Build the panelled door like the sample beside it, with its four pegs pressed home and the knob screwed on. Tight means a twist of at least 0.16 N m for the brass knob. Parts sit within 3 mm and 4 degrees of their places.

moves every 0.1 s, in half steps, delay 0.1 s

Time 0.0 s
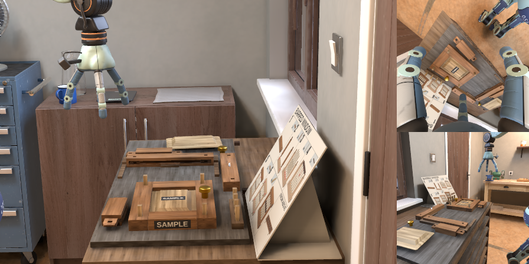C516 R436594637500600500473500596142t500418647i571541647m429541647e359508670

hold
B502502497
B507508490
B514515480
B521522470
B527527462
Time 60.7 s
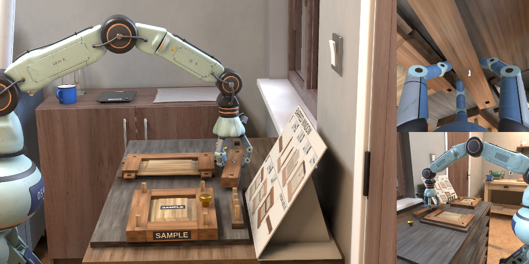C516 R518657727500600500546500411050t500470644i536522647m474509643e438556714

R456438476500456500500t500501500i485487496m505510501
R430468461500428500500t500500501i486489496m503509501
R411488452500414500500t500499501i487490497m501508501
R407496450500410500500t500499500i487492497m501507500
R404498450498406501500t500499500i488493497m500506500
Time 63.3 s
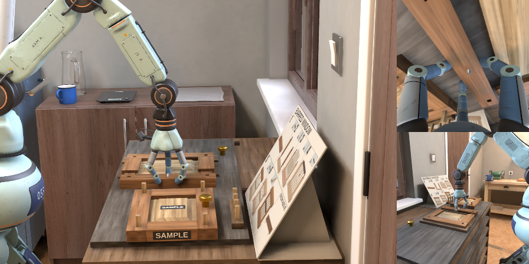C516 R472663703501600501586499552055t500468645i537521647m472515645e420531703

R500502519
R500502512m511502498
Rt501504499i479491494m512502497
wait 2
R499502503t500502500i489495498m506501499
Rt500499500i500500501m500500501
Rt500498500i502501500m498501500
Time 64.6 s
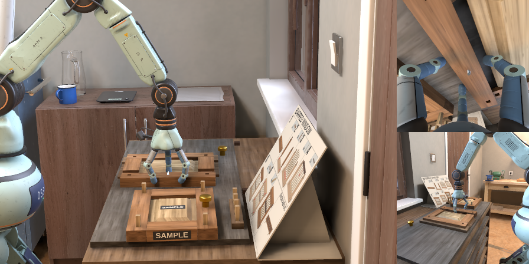C516 R472664706501600501586499552083t500451646i543525647m457524646e421531705

hold
hold
R500500500503500501500
R499500498510500501500
R499500498516500499500
R501498497519500500500
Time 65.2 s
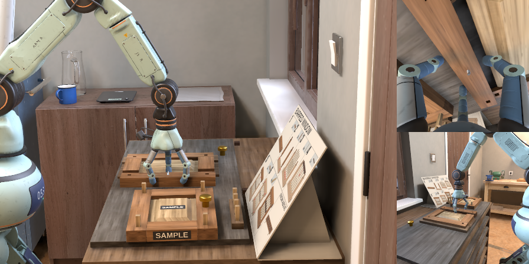C516 R472664706500600506585497552082t500451647i542525647m457525647e421531703

R499498498519500500500
R499498498521500499500
R500498504519500500500
R500500512517500501500
R500502519512500500500
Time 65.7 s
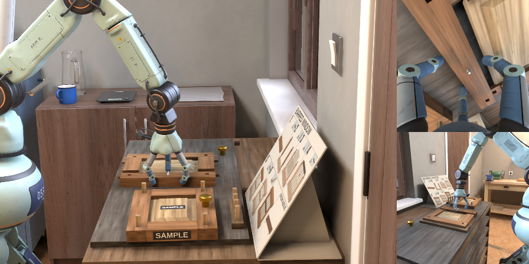C516 R472663707500597523585488551082t500451647i542525647m457524647e421532698

R501502528m502501500
R501502535
R500502538m507505500
R499502536503500501500t500507499i494497499m511506500
Rt500517499i485491497m521502499
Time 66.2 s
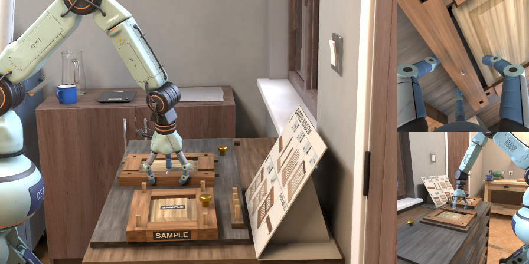C516 R472663711501597526585486550089t500444646i542524647m449514645e421532700

R498500523t500527496i475486493m533497495
R500496514t500530495i476486492m536495493
R500494507t500523497i491495498m528500497
R502492503t500513499i504502502m517507500
R500492504t500505500i511506504m507511501
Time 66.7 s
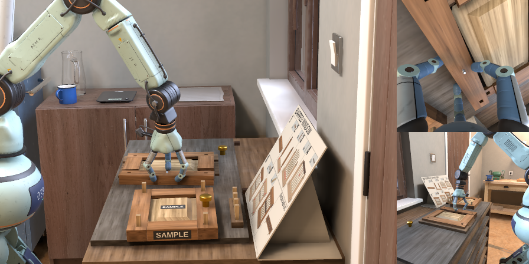C516 R472662711501597526585486550055t500456646i519511641m461508644e421531700

Rt500501501i513507504m503512502
Rt500499500i511506502m501513501
Rt500498500i508505501m500513501
Rt500498500i506504501m500512501
R502502499503500501500t500498500i505503500m501511501
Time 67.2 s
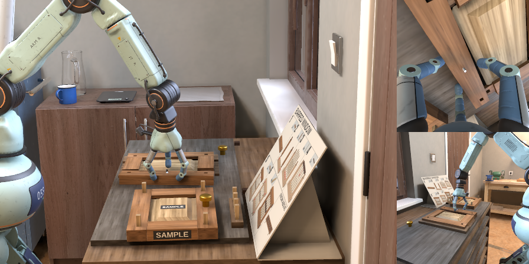C516 R472661711501596527586486550073t500453646i535521646m457514646e420531699

R506504487510500501500i504502500m502510501
R519506481510500501500t500503500i499499500m505506500
R537506484t500499500i504502500m500504500
R552506488502498499500t500499500m500504500
R563504491m499502500
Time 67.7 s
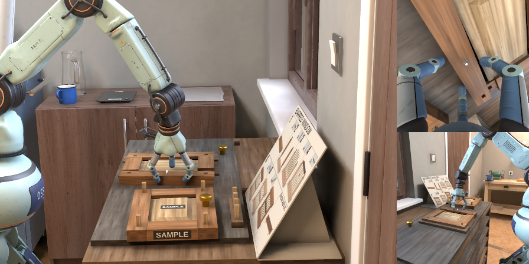C516 R476662708500595532586484549077t500453646i539522646m459522646e423534696

R564504493500500500500
R562506494
R548504501
R524502511
R508500516
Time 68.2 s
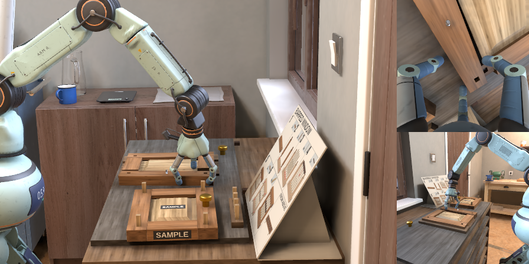C516 R492663707500595532586484549082t500451646i542524646m458524646e431543695

R502500518
R500500514
hold
hold
hold
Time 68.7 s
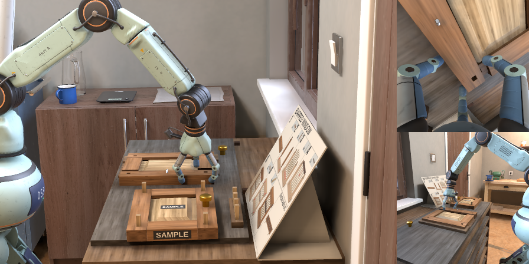C516 R493663710500595532586483549082t500451646i542524646m457524646e431543697

R489500493
R476500489
R462498493
R452500499
R449500502
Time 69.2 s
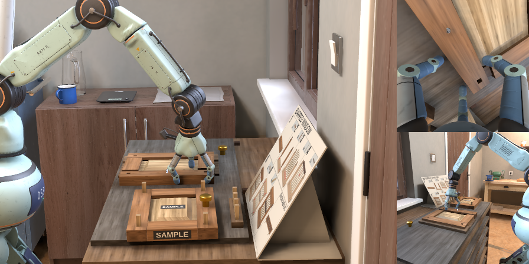C516 R488663709500595532586483549082t500451646i542524646m458524646e429541696

R449500502
R454500503
R467500507
R483500511
R495500515
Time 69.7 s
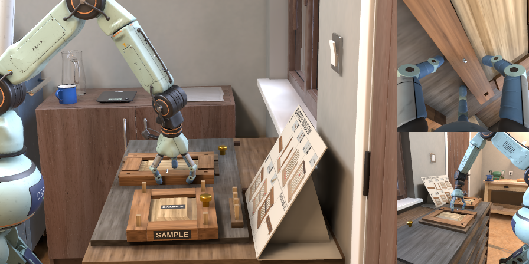C516 R476663710501595532586483549082t500451646i542524646m458524646e423534697

R500500519
R500500519
hold
R499500503
hold
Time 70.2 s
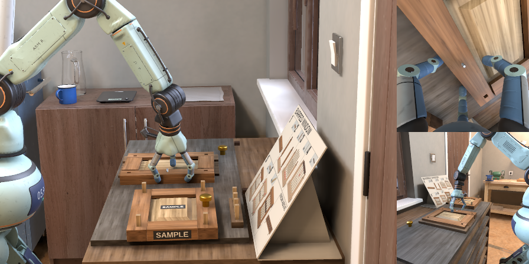C516 R475663713500595532586483549082t500451646i542524646m457524646e423534699

hold
R502500506
R501500513
R502500515
R502500515
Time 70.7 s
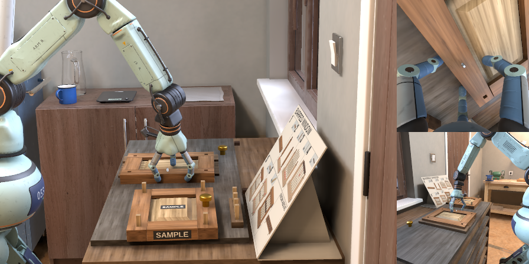C516 R475663715500595532586483549083t500450646i542524646m457524646e424534700

hold
Rm502503501
R500498500t500503501m503503501
R498494494m504504501
R500492488t500503500
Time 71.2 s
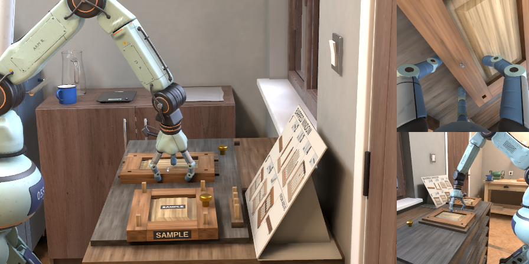C516 R476663715500595532585483549084t500450647i542524646m456523647e423534700

R500490488t500503500m504503500
R500494493t500500499m502501500
R500498496m499499500
Rm498498500
Rt500499500
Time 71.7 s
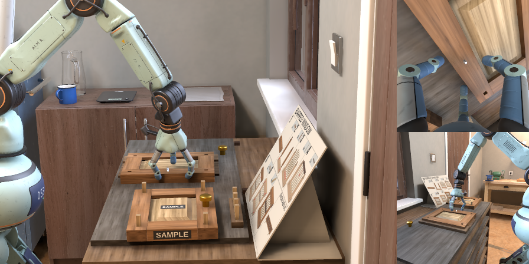C516 R476661713500595532586483549081t500451646i542524646m458525647e423533699

hold
hold
R500478500
R499454498
R500432488498502501500
R500428474498506504500
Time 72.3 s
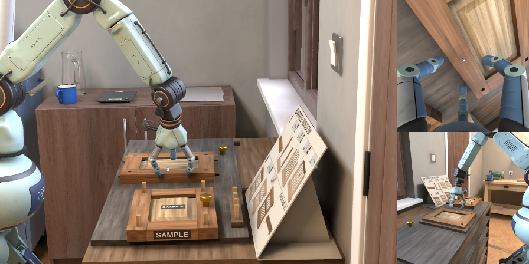C516 R476657713500595532586483549082t500451646i542524646m458525647e420531699

R503452437496516505500
R503482401493526507500
R503500382491530508500
R503504377489530509500
R503504375489532509500
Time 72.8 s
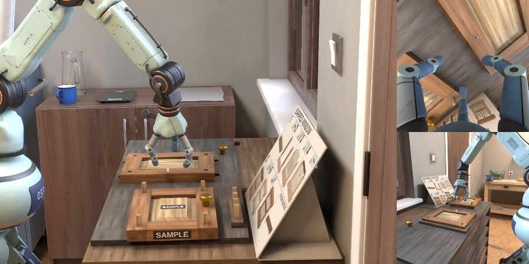C516 R476647690501596526594491532082t500451646i542524646m458525647e415527690

R502504376489532509500
R501504379490530506500
R503504375489532505500
R502504376487532506500
R503504377487532506500
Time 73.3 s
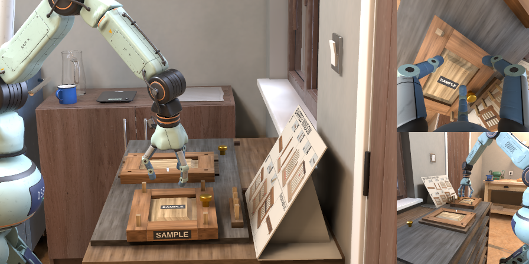C516 R478647656501598517600499503082t500451646i542525646m458525647e417533677

R504504379489532505500
R503504377490532504500
R502504376489532502500
R503504377488530503500
R502504376488532503500
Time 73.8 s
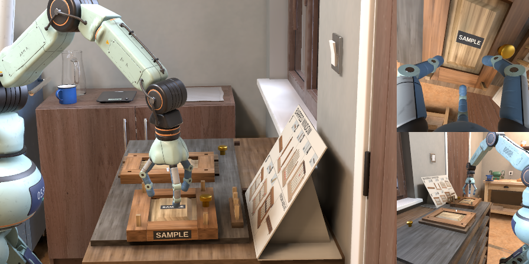C516 R479648626501600509597502476082t500451646i542525646m458525647e419541665

R503508382488530500500
R503530411490522499500
R501554442493516500500
R502560473
R501554494
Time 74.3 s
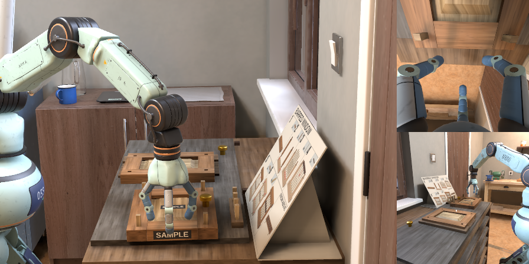C516 R479655599500600501589500454082t500451646i542524646m458525647e421556652

R500544507
R501532516
R501516528
R500504538
R500500545
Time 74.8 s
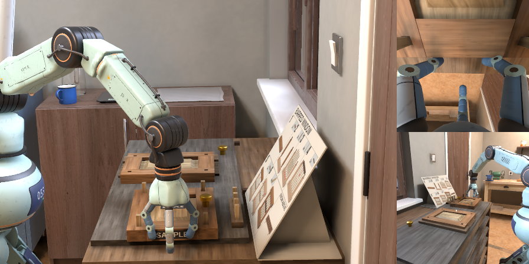C516 R480665601501600500588499453081t500452646i539526646m458525647e423559653

R501502547i504498501
R501502547
R501502547i505497501
R501502547i506496500
R499502543t500498500i506496500
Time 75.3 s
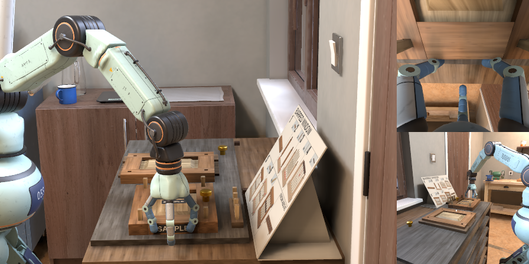C516 R480665611501600500588499453080t500452646i539527647m458525647e423554657

R499500529t500497501i507496500
R499498513i507496500
R500490500
R500480493i506497500
R498484494t500501500
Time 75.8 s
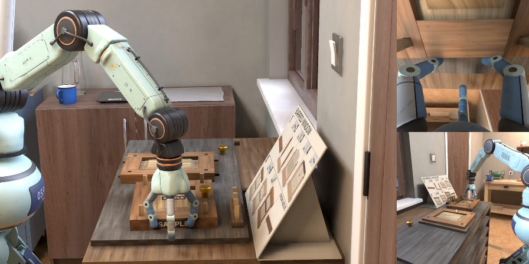C516 R480663616501600500588500453084t500450647i545522647m458525647e423551660

Ri499501500
Ri496503500
hold
R502496499t500506500i494499500m505497500
R502476499t500512500i489495500m510494500
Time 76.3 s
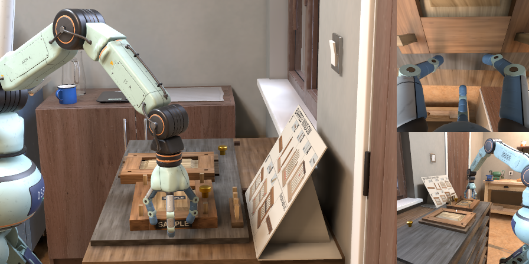C516 R479662615500600500588500453083t500450647i544524647m458525647e423551660

R502454503500498500500t500512500i489494500m510494500
R512440516500488500500t500513499i489494499m511494499
R528438532500476500500t500514499i489494499m511493499
R554458558500454500500t500513500i489494500m511494500
R573486582500436500500t500511500i490494500m510494500
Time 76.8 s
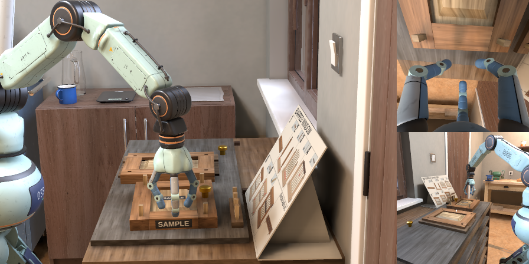C516 R482650619501600500592499461049t500469647i529517646m471517647e421545664

R583500594500426500500t500505500i491495500m504498500
R585502597500424500500t500503500i496497500m505497500
R584500596500424500500t500502499i498499499m503498499
R583502597500424500500t500508497i493496496m510494496
R577502588502430499500t500503499i496498499m504498499
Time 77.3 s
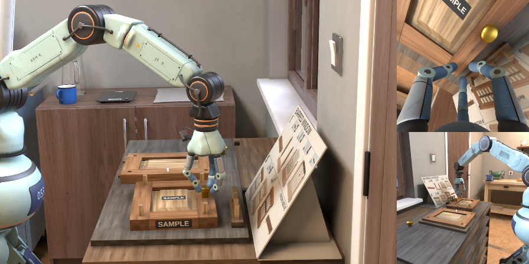C516 R503648644500600500596500527027t500479647i519511646m481511647e431550675

R569502579502438499500t500506498i492496497m507496497
R550508556500456500500t500496502i503502502m496502502
R528516532500474500500i504502502m496502502
R513514513502488499500
R506506506501494497500
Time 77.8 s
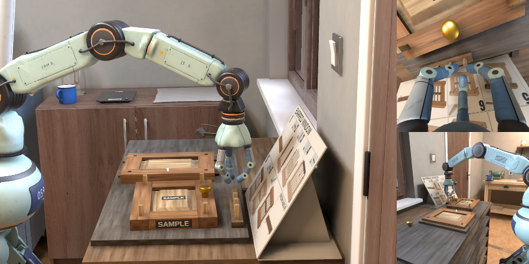C516 R519650662500600500572500570022t500481647i516509646m484509646e439562683

hold
R501502502
R502502499500500500500
hold
hold
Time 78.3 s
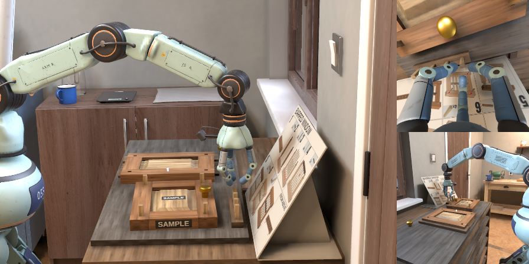C516 R520651663501600500570499571023t500480647i517510646m483510646e439562684

hold
R498514501
R497528499
R498534501
R500530500500498500500
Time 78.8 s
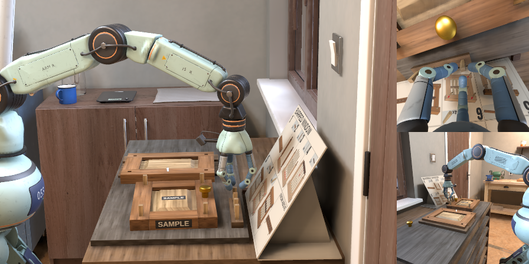C516 R519656663500600500571499571023t500480647i517510646m483510646e440564683

R500520500
R500506500500500500500
hold
hold
Rt500506499i496498500m504498500
hold
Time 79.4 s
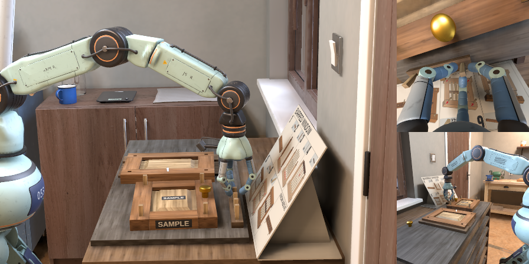C516 R519658663500600500570499571022t500481647i517510646m484509647e440565683

Rt500505500m504498500
Rt500503500i496498500m504498500
Rt500499500i499499500m501499500
Rt500504498i495497497m506497497
Rt500507497i491495495m509495495
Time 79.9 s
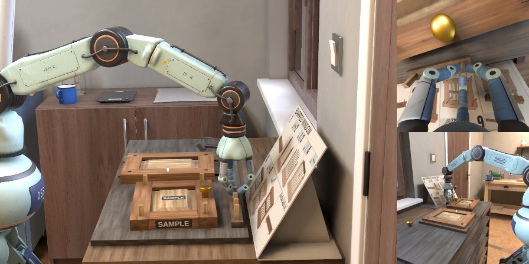C516 R519658663500600500570499571012t500486646i512507646m488507646e440565683

Rm509495495
R500488500
R500466500
R498442501t500506497
R495420503
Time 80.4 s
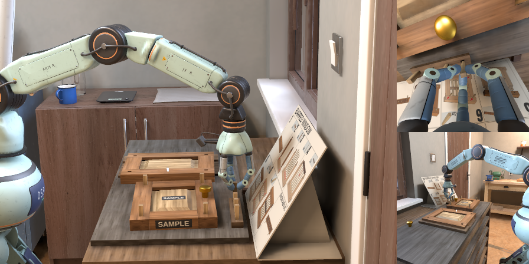C516 R519652663501600500570499571009t500488646i511507645m489506646e439562684

R476424518
R446450541
R418476561
R404492573
R401498575
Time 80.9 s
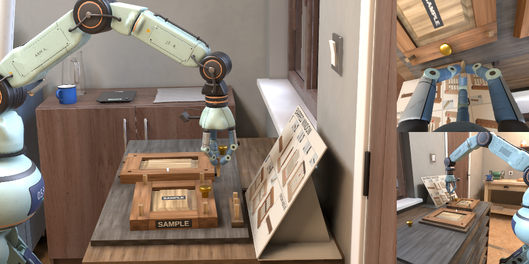C516 R506640672501600500570499571009t500488646i511507645m489506646e430544689

R399500576
R399500576
R399500576
R401500575
R401500575
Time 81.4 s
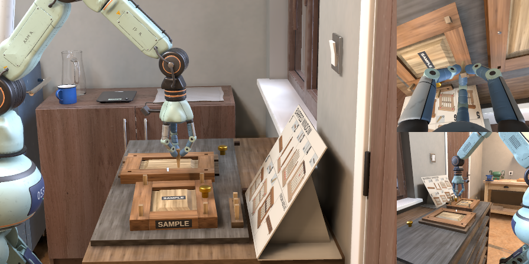C516 R475640694501600500570499571009t500488646i511507645m489506646e408521701

R399500576
R399500576
R404500573
R409502570
R429510552i493495496
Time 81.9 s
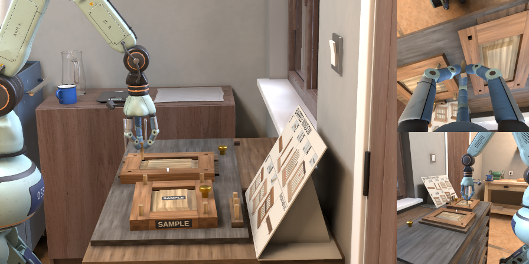C516 R448640714501600500570499571009t500488646i511507645m489506646e391512707

R462522529
R486524511
R496518505
R498508504
hold
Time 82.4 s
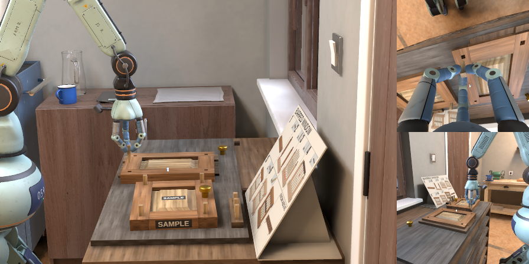C516 R443644718501600500570500571009t500488646i511507645m490506646e392512708

R500500500
hold
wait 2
R499516498
R499530498
R499534498500498500500
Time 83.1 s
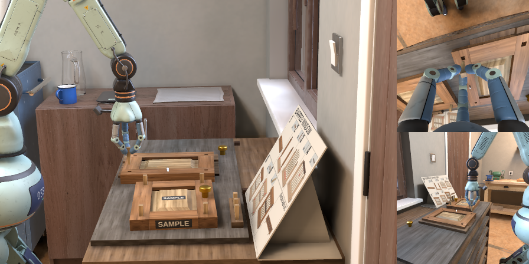C516 R442648718500600500570499571009t500488646i511507645m490506646e395513708

R499530498
R497528499
R500526500
R500526500
R502524499
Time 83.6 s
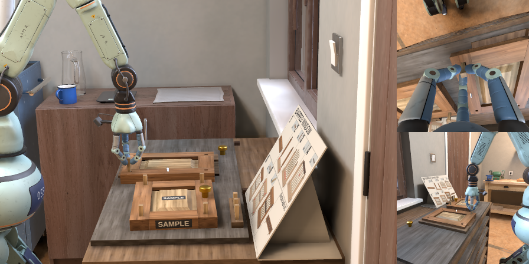C516 R442655718500600500569499572009t500488646i511507645m490506646e400516709

R500516500t500507497i494495497m507495496
hold
hold
hold
Rt500505497i495496497m505496497
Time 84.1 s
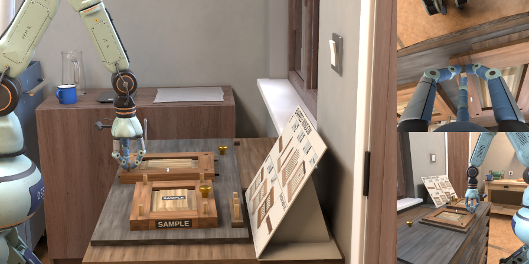C516 R442657718501600500569499572009t500488646i511507646m489506646e403518710

Rt500502499i498499499m502499499
Rt500499500i501501500m499501500
Rt500497500i503502500m497502500
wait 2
R500498500t500498500m498501500
R500484500i501500501m498500501
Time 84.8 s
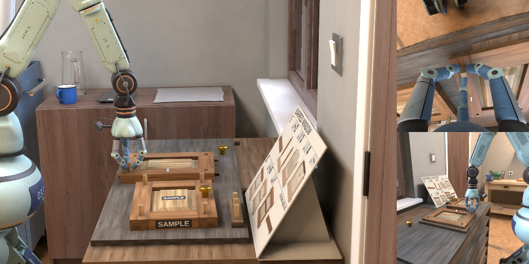C516 R442657718501600500569499572016t500484646i514509646m486508646e403518710

R504470502t500498501m498500501
R511472510
R516482518
R516496518
R512510511
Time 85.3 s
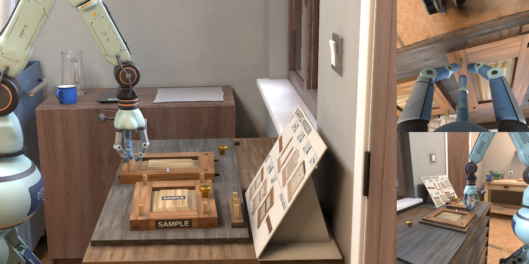C516 R445652720501600500569499572019t500482647i515509647m485508647e399516710

R506518506
R504522502
R505528504t500499501
R507534507t500498502
R507534507t500497503
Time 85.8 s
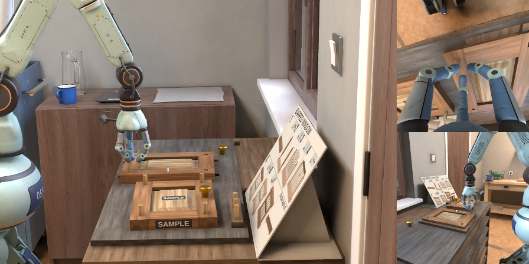C516 R445653721500600499570501572018t500484644i515509647m485508647e402517711

hold
Rt500496505
hold
R507528507t500495506
R507510507
R507488507t500495505
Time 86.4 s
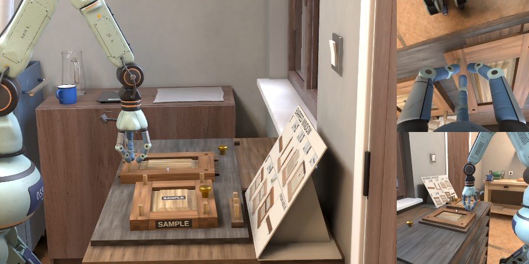C516 R446653721499600498570502572019t500483646i515509647m485508647e401517711

R505472504t500496503
R500460500t500500499
R497470499t500503498
R500488500t500503497
hold
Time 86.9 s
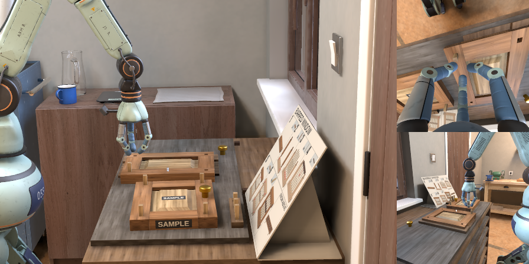C516 R446646722501600500569499572020t500481648i515509647m485508647e396514710

hold
hold
B500495500
B500487500
B500480500
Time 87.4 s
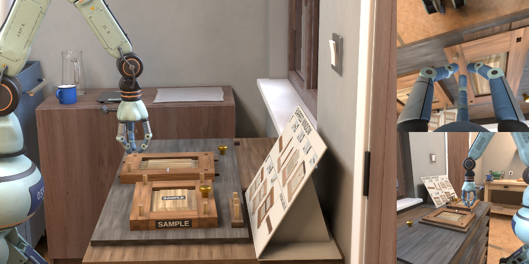C516 R447646722501600500569499572020t500482646i515509647m485508647e396514709

B501474500
B501471499
B501471499
B500475500
B500482500
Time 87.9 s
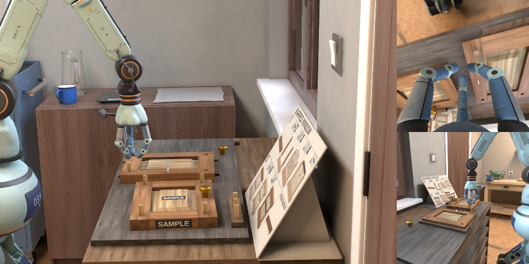C516 R447646708501600500570499572020t500482646i515509647m485508647e396514696

B500491500
hold
hold
hold
hold
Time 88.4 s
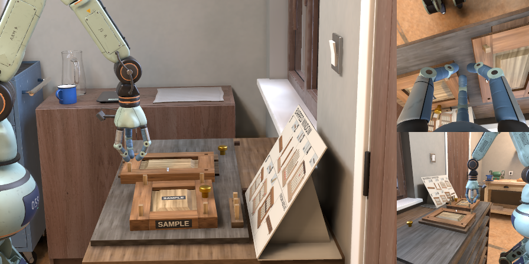C516 R447646703501600500570499572020t500482646i515509647m485508647e396514691

hold
hold
R503500498
R518500487
R537502472
